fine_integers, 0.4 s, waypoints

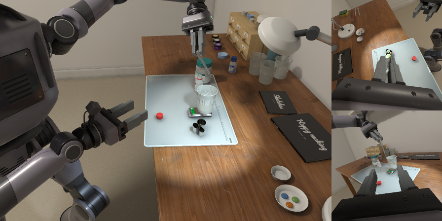R 349 257 149, 14 99 1, 99 -14 -1, 52. L 360 543 229, 48 -59 -65, -88 -34 -33, 12. Camera 791 -167 606, -50 63 -60, 78 62 0
34885,25728,14882,-13095,-11276,-13131,5157,35991,54290,22901,21144,-16841,12113,1198

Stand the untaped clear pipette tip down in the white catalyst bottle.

34889,25741,14865,-13101,-11273,-13132,5157,33060,60852,24175,21714,-10886,14694,1160
